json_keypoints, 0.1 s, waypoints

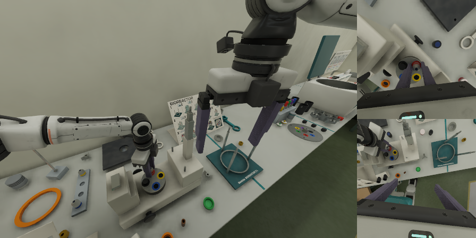R 336 -162 1159, 0 0 -100, 0 -100 0, 128. L 475 62 876, 0 1 -100, 95 -31 0, 31. Base. Head -9 35. Camera 157 -14 1370, 81 -13 -58, -16 -99 0
{"right": {"points": [335.7, -162.0, 1279.3, 335.6, -88.0, 1159.3, 335.6, -236.0, 1159.3]}, "left": {"points": [474.9, 61.3, 995.6, 498.7, 54.3, 875.5, 450.4, 69.9, 875.7]}, "base": [0.0, 0.0, 0.000], "head": [-0.159, 0.616]}

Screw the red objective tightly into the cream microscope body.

{"right": {"points": [335.6, -161.9, 1279.9, 335.6, -87.8, 1160.0, 335.6, -235.8, 1159.9]}, "left": {"points": [474.8, 61.6, 996.4, 492.4, 59.4, 876.3, 456.2, 65.1, 876.5]}}
